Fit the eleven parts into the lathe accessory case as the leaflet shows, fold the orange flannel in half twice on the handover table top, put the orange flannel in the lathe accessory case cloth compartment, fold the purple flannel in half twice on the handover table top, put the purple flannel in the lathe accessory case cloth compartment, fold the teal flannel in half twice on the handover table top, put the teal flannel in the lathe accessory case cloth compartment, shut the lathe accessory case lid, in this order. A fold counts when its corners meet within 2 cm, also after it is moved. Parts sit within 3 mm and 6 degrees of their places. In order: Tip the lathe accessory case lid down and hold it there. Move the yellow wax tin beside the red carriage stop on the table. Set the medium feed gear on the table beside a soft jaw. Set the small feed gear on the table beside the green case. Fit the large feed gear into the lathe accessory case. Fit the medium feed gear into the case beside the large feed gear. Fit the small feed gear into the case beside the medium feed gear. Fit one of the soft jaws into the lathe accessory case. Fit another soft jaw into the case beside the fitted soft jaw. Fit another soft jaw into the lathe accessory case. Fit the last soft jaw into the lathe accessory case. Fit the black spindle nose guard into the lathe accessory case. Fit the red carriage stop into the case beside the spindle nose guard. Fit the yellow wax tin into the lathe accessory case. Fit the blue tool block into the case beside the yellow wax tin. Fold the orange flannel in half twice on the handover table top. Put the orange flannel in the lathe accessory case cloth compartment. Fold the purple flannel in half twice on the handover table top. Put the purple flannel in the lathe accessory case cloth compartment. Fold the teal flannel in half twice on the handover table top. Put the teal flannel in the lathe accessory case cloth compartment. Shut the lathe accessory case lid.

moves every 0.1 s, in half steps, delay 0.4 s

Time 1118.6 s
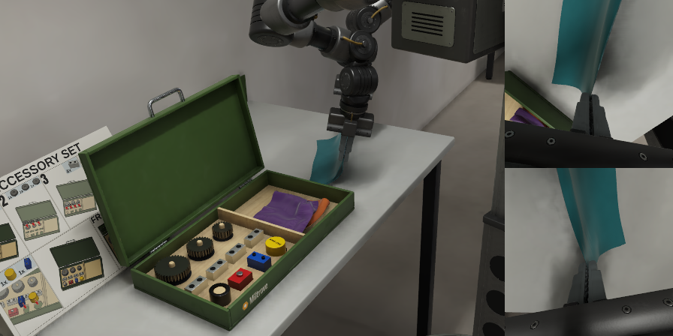C527 R555681668481598503403481517003e616579684 L543681606481598503597519483002e504583594

R524526496500500504500 L520526496500500504500
R522524496500500506500 L522526496500500504500
R520522496 L520522496502500504500
R520522496502500504500 L520520496502500504500
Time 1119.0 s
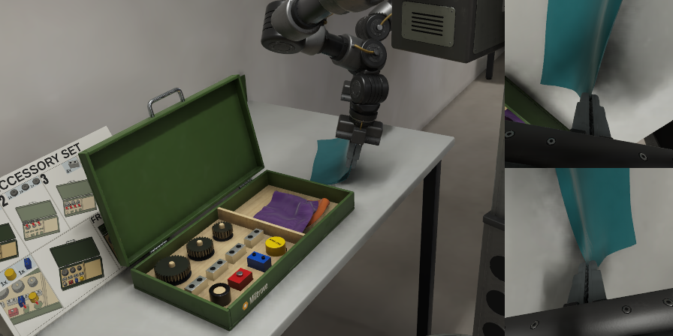C527 R559687668478598504404478517003e620582685 L548686605478597504596523483002e511588595

R516518496 L516516496
R512514496 L512514496
R508510498 L508510498
R506508500 L506508498
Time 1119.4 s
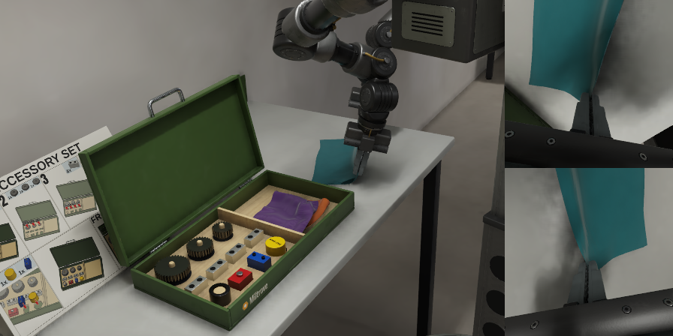C527 R564692667475597504405475517003e626585685 L552691605475597505595525483002e517593596

R504504500
hold
L502500500
hold
